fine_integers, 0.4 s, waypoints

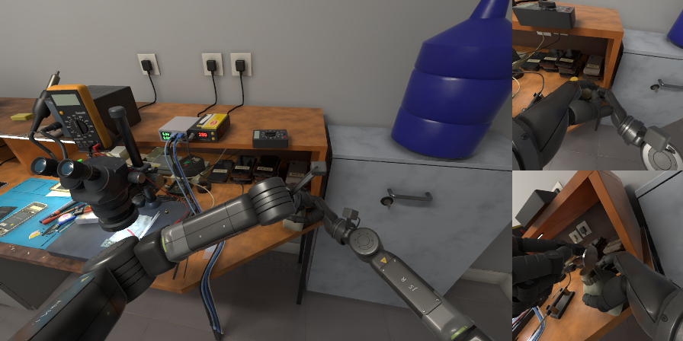R 655 17 59, 10 95 -29, 99 -6 15, 50, tips 23 14 124, 25 76 125, 4 82 125, -12 80 121, -27 76 109. L 589 -33 128, 21 -60 -77, -92 -39 6, 0, tips 32 -78 94, 28 -114 120, 5 -40 64, -10 -37 59, -22 -37 55. Camera 157 18 543, 81 17 -56, 19 -98 -3
65515,1677,5898,-14221,-15006,-12142,5020,2276,1417,12434,2508,7641,12520,431,8234,12512,-1191,7964,12147,-2710,7605,10915,58873,-3276,12830,21939,-14261,7410,0,3227,-7772,9424,2843,-11354,11957,528,-4015,6382,-1010,-3741,5885,-2174,-3737,5481

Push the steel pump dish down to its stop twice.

65335,1644,4053,-14450,-14947,-11751,3569,1828,5063,11443,2094,5572,12024,379,7103,12297,-1192,7554,12112,-2736,7459,10921,58967,-860,13513,22354,-16153,3212,0,3276,-7779,9433,2933,-10787,12209,527,-3996,6388,-1017,-3747,5880,-2138,-3742,5466
